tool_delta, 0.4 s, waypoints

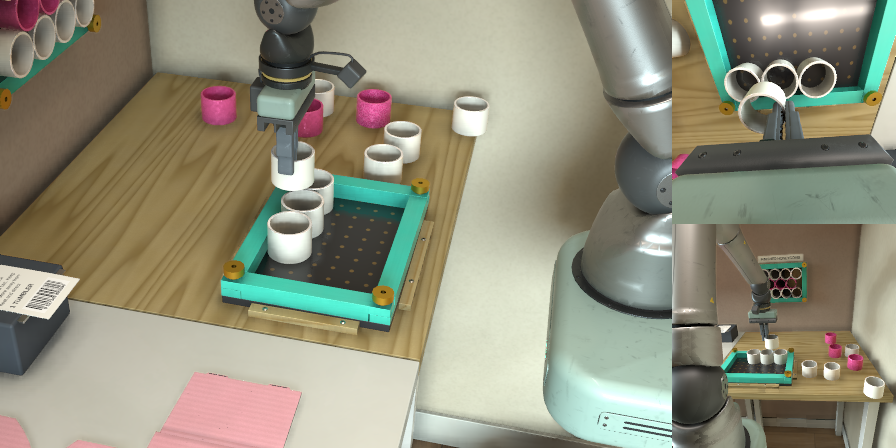R -48 631 1094, 0 100 0, -23 0 -97, 4. Camera 747, 1 55 83, 100 -3 0

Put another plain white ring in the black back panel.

R521642509500500500496
